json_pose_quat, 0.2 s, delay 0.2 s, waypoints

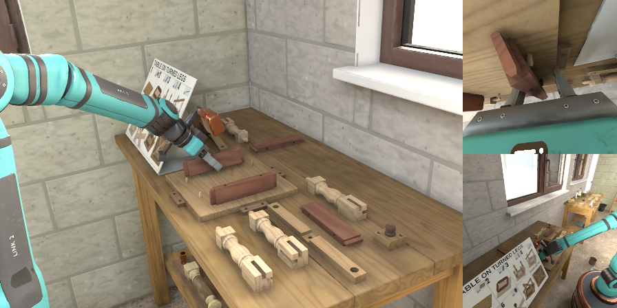R 554 437 36, 63 13 -77, -19 98 1, 53. Base. Camera 333 -767 570, 21 90 -39, 97 -25 -7
{"arm": {"position": [0.554, 0.437, 0.036], "rotation": [0.339, -0.086, 0.936, 0.036], "gripper": 0.053}, "base": [0.000, 0.000, 0.000]}

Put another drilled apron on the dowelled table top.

{"arm": {"position": [0.557, 0.423, 0.043], "rotation": [0.338, -0.086, 0.937, 0.036], "gripper": 0.029}, "base": [0.000, 0.000, -0.001]}
